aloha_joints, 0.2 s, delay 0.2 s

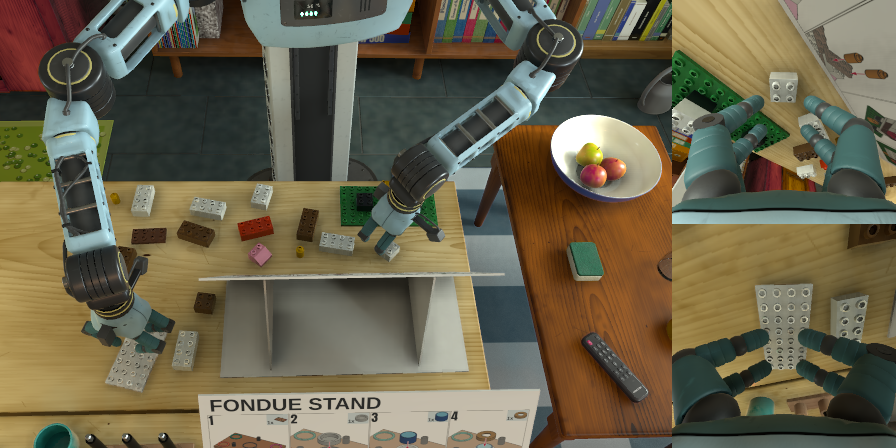R joints 76 52 -90 57 88 -76 -57, 554 -433 40, 0 0 -100, 46 89 0, 24, tips 19 -21 109, 19 20 109, -19 20 109, -19 -21 109. L joints 78 22 -95 86 -89 77 10, 444 23 51, -16 -12 -98, 60 -80 0, 40, tips 19 28 131, 19 -28 131, -19 -28 131, -19 28 131. Torso joints 655. Base. Camera 1024 -238 1001, -54 16 -83, 23 97 4
[1.365, 0.380, -1.661, 1.501, -1.550, 1.351, 0.180, 0.36, 0.019, 0.028, 0.131, 0.019, -0.028, 0.131, -0.019, -0.028, 0.131, -0.019, 0.028, 0.131, 1.326, 0.903, -1.571, 1.002, 1.545, -1.328, -0.989, 0.22, 0.019, -0.021, 0.109, 0.019, 0.020, 0.109, -0.019, 0.020, 0.109, -0.019, -0.021, 0.109, 0.655, 0.000, 0.000, 0.000]

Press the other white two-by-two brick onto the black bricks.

[1.347, 0.373, -1.672, 1.485, -1.563, 1.336, 0.158, 0.36, 0.019, 0.028, 0.131, 0.019, -0.028, 0.131, -0.019, -0.028, 0.131, -0.019, 0.027, 0.131, 1.325, 0.903, -1.571, 1.001, 1.545, -1.328, -0.989, 0.22, 0.019, -0.021, 0.109, 0.019, 0.020, 0.109, -0.019, 0.020, 0.109, -0.019, -0.021, 0.109, 0.655, 0.000, 0.000, 0.000]
